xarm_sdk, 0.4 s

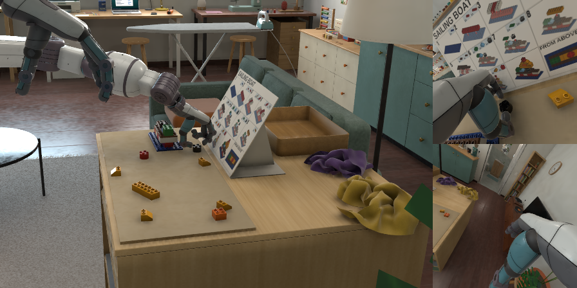R 632 -366 485, -1 0 -100, 100 0 -1, 119, tips 21 -14 152, 30 130 154, 6 130 155. L 818 584 28, -1 1 -100, -83 -55 0, 23, tips 25 -28 133, 25 -88 136, 9 -54 93. Base. Camera 909 -1314 736, -1 94 -35, 100 2 2
right.set_servo_cartesian([632.5, -366.2, 485.0, -179.4, 0.3, 90.3])
right.set_gripper_position(850)
right.move_thumb(21.3, -13.6, 151.9)
right.move_index(29.9, 129.6, 153.6)
right.move_middle(5.7, 130.3, 154.5)
left.set_servo_cartesian([818.0, 584.0, 28.5, 179.7, 1.0, -56.4])
left.set_gripper_position(162)
left.move_thumb(24.5, -28.1, 133.4)
left.move_index(24.9, -88.3, 135.5)
left.move_middle(8.8, -54.1, 92.6)
base.move(0.0, 0.0, 0.0)

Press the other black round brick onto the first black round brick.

right.set_servo_cartesian([631.9, -366.0, 485.7, -179.5, 0.3, 90.3])
right.move_thumb(21.2, -13.5, 151.9)
left.set_servo_cartesian([818.0, 584.0, 19.5, 180.0, 0.9, -56.3])
left.set_gripper_position(165)
left.move_thumb(24.6, -28.2, 132.6)
left.move_index(24.9, -88.0, 135.5)
left.move_middle(8.8, -54.1, 92.7)
base.move(-0.1, -0.1, 0.0)
